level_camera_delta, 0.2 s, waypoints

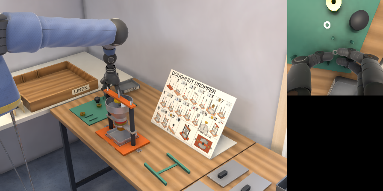R -217 1027 1857, 0 100 0, -73 -1 69, 8, tips 0 -16 158, 15 15 160, -15 14 160. Base. Camera 1036, -2 48 88, 100 3 0

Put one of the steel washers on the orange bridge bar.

R500501500500500500492t500514491i500487493m500487494 B500500500
